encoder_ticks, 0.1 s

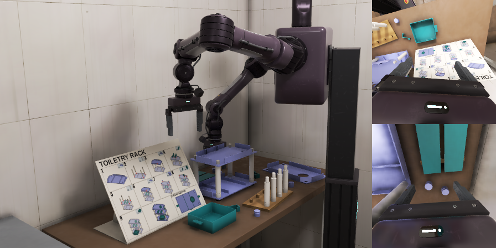R joints 74 36 -120 71 -48 -1 -122, 494 -269 58, 0 0 -100, 94 -33 0, 100. L joints 122 60 -123 119 -78 11 109, 414 273 353, 0 0 -100, 59 81 0, 110. Torso joints 873. Base. Camera -183 1642 685, 39 -90 -20, -92 -39 -3
2887,2457,681,2853,1501,2039,656,100,3433,2734,647,3405,1157,2169,3293,110,873,0,0,2048

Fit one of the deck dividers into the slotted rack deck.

2883,2454,680,2848,1504,2039,655,100,3433,2734,647,3405,1156,2169,3293,110,873,0,0,2048
